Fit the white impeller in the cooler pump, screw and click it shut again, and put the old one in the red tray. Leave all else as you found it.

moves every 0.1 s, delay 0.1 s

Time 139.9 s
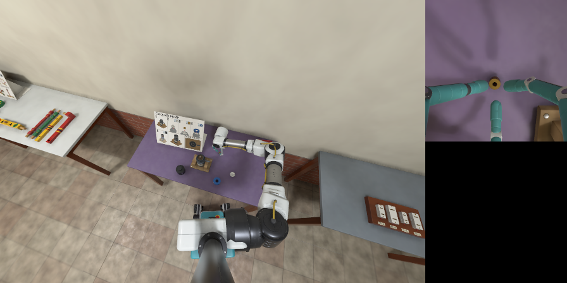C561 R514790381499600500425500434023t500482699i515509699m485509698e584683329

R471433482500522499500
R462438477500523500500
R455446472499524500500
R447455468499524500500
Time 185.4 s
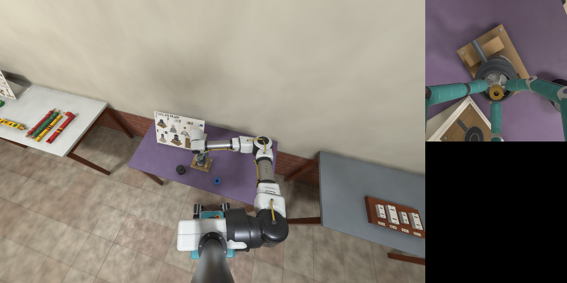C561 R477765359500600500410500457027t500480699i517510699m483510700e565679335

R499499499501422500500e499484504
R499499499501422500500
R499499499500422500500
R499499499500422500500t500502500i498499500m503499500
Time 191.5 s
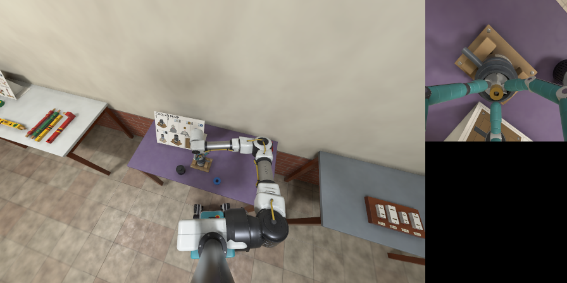C561 R477766359500600500401500485027t500480699i517509699m482510699e565680335

R500499499500422500500
R499499499500422500500
R499498499500423500500
R499499498500423500500e499486503
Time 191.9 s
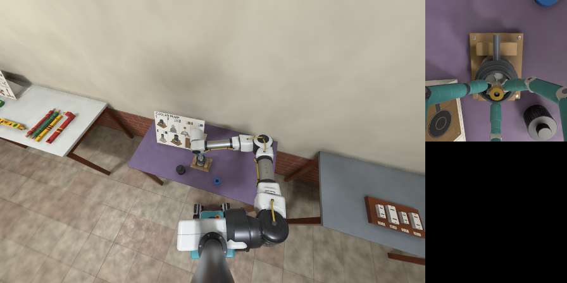C561 R477766359500600500443500418027t500480699i517509699m482510699e565676336

R499499499500422500500
R499499499501422500500t500502500i498499500m502500500
R499499499500422500500t500504500i496498500m504498500
R499499499500426500500e500487502
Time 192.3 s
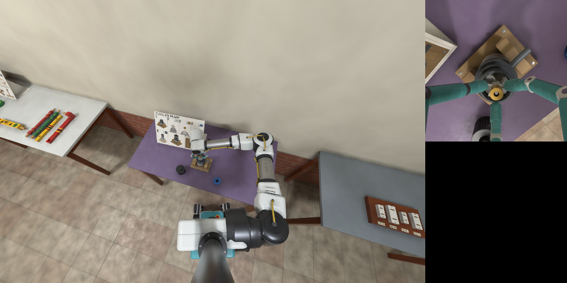C561 R477766359500600500520500402023t500482699i515508699m484509699e564672337

R499499499500446500500t500504500i497498500m503498500
R499499499500472500500t500504500i497498500m503498500
R499498499500510500500t500504500i497498500m503498500
R499499498500541500500t500500501i496498500m504498500
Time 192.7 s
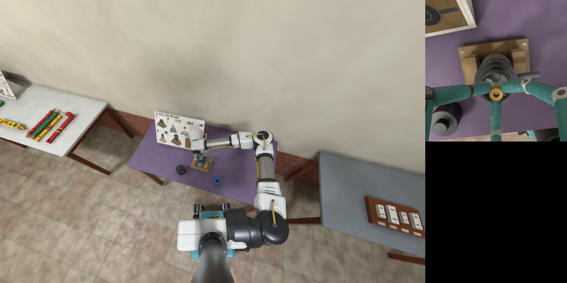C561 R477766359500600500558500418015t500486699i512507699m487507699e563670337

R499499498500563500500t500503499i496498499m504498499
R499499499500574500500t500510496i487494495m511493495e502511498
R499499499500577500500t500515494i480492492m516489493
R499499499500579500500t500516494i478491491m518488492
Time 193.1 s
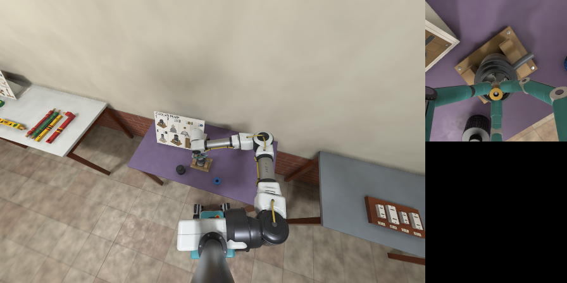C561 R477766359500600500493500400012t500488699i511505699m489507699e564673336

R499499499500579500500m518487492
R499499499500579499500t500514495
R498499499500579499500i479492491e502514496
R498499499500579499500
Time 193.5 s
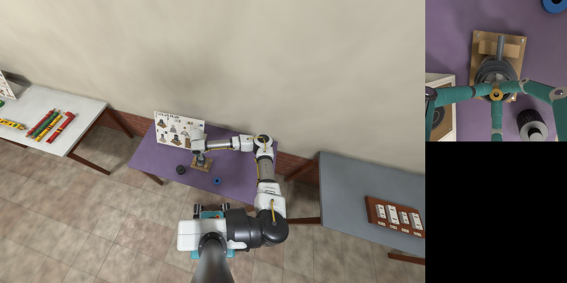C561 R477766359500600500422500438011t500489698i511505699m489507699e565678335

R498499499500579500500
R499499500500579500500
R499499500500579500500e502516495
R499499500500579500500i479493491m517486491
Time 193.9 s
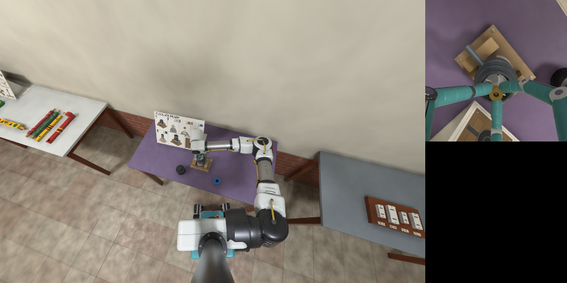C561 R477766358500600499401500515011t500488698i511504699m489507699e565683334

R499499500500579499500
R499499500500579499500e500516495
R499499500500579499500
R500498500501579500500
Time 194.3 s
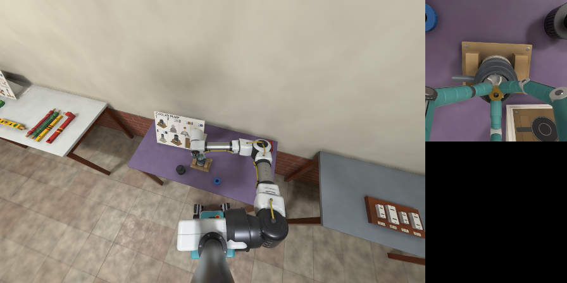C561 R477766359500600499444501583011t500488699i510505699m489506699e565688333

R500498500501579500500i479494492
R500498500501580500500e500520492
R500499500500580500500
R500499500500578500500
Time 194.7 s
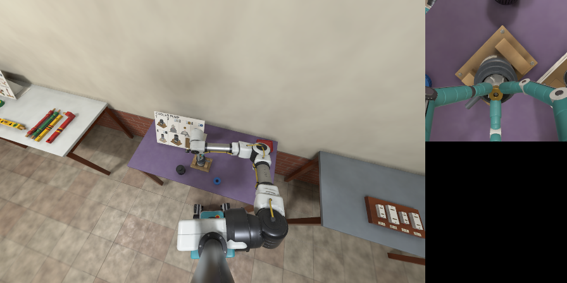C561 R477766359500600500523500597011t500488699i510505699m488506699e565694330

R500498499500570500500
R500499499500561500500e497516492
R500498499500554499500
R500498499500550499500
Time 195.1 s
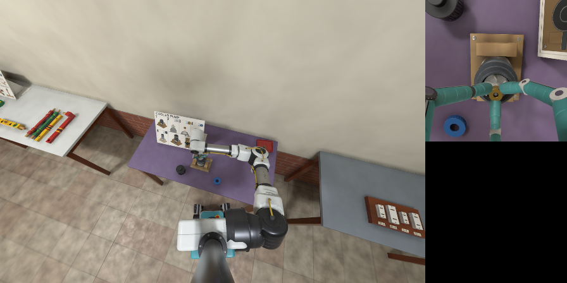C561 R477766359499600500580501560011t500488699i510505699m488506699e564700327

R500498498500548499500
R500499498500546500500
R500498498500534500500
Ri478496492
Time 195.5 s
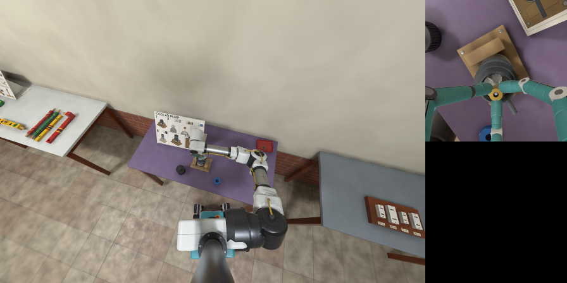C561 R477766359500600500599500517011t500488698i511503699m490508698e562705325

R500498499i476497491m516484492
hold
Ri476498491m515483492
hold
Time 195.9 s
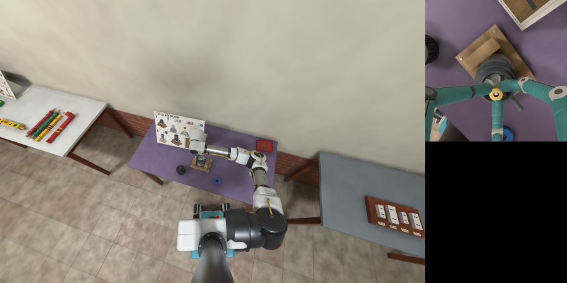C561 R478766359500600500600500510011t500488699i511503699m490508698e562705325

Rt500511496i483496493m512488494
Rt500504499i494500498m504496498
R500498499500499500500t500499500i501500500m500501500
Rt500499500i501501500m499501500
R499498499t500499500i501501500m498501500
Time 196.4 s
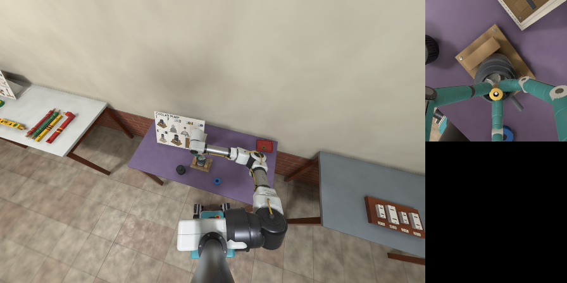C561 R478766359500600500600500510015t500486699i513503699m489509699e562705325

R499494499501497500500t500498500i501502500m498501500
R499490498501491500500m498501500e502491505
R502483495500479500500t500492500i507506500m493503500e507485508
R507479490500467500500t500487500i511509500m488505500e512481509
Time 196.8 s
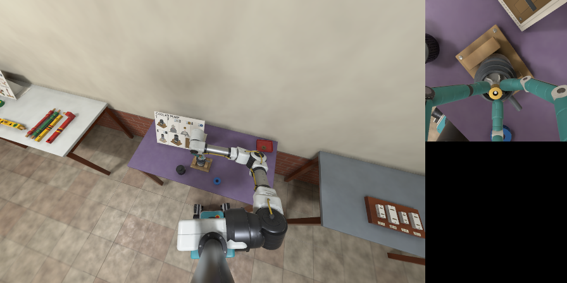C561 R478764359500600500599500515019t500484699i515505699m487510699e563704326

R516480479500456500500t500483500i515511500m484507500e525482505
R525486468500448500500t500482500i515511500m483508500
R533494458500441500500t500486500i512508500m487507500
R538501453500435499500
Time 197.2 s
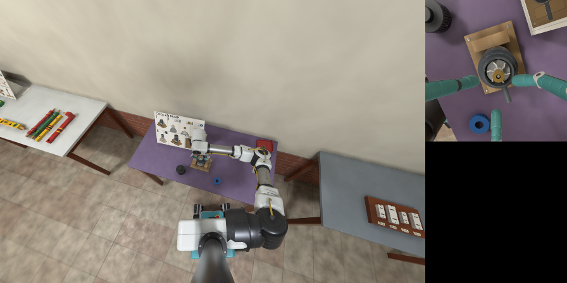C561 R483759353500600500583500556061t500462699i532518699m468518699e572699326

R540509451500431499500
R539516451499427499500m499501501e549490486
R538523452499425499500m499500501e546490485
R536530454499423499500e543491484
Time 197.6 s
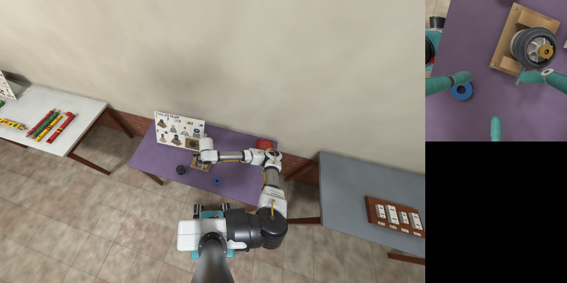C561 R494762339500600501525499597072t500457699i536521699m463522699e586696323

R532536459499423499500e537494484
R528541464499422500500e532496484
R522544471499423500500e523497488
R517544478500425500500e516496492
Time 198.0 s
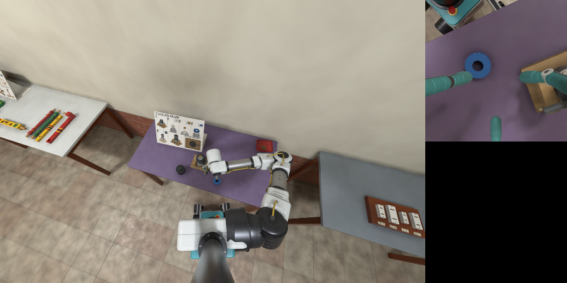C561 R504773327500600500447500585072t500457699i536521699m463521700e596695318

R511541484500428500500
R507538489500431500500
R504532493500436500500
R502527496500441500500
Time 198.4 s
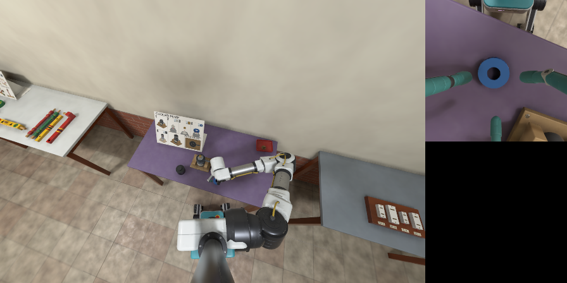C561 R508786322500600500403500526072t500457699i536521699m463521700e597694318

R501520497500447500500e495489508
R500514498500455500500
R500508499501468500500
R499503499
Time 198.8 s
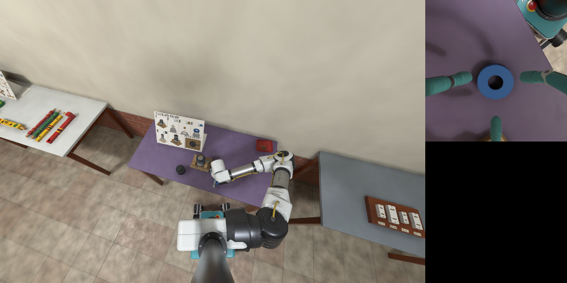C561 R508792321500600500404500471072t500457699i536521699m463521700e595691320

hold
hold
hold
hold
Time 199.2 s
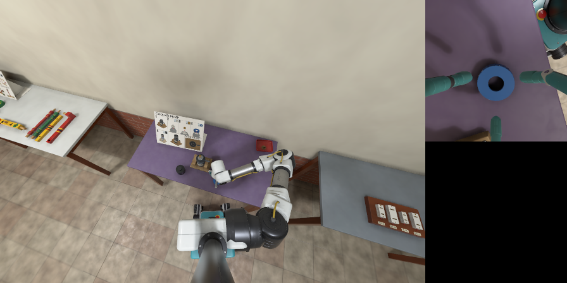C561 R508793321500600500408500461072t500457699i536521699m463521700e595691321

R499505499
R500511499
R500518498
R500522499
R499520499500499500500
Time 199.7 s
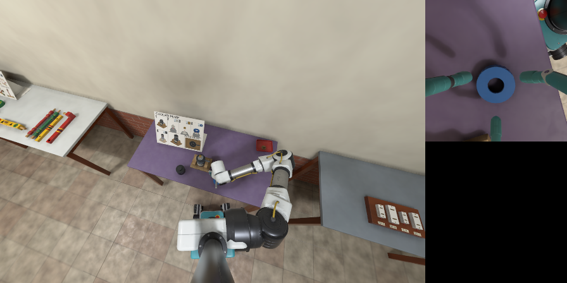C561 R509797321500600500408500461072t500457699i536521699m463521700e594693320

R499516499t500502501i498499501m503499500
R499509499t500505501i496498501m505498500
R499505499500501500500t500505500i496498500m505498500
Rt500506500i495497500m504497500
